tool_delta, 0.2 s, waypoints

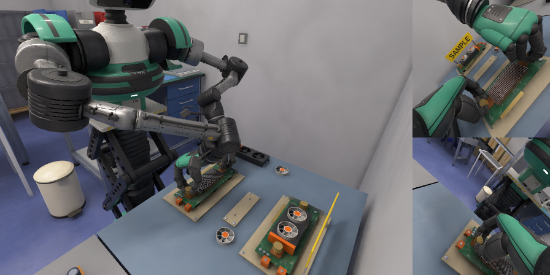R -46 419 474, 0 100 0, -84 0 55, 11, tips 15 34 123, 24 59 125, 6 60 125, -10 43 56, -22 42 51. L 57 419 599, 1 100 1, -55 0 83, 11, tips 16 -33 124, 24 -59 125, 6 -60 125, -10 -43 56, -22 -41 51. Base. Camera 471, 0 47 88, 100 -1 0

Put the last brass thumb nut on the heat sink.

R501500500500500553489t501512496i497491497m501494497r500500500l500500500 L499502500500501554489t500489496i499506498m500505498r500500500l500500500 B500500500
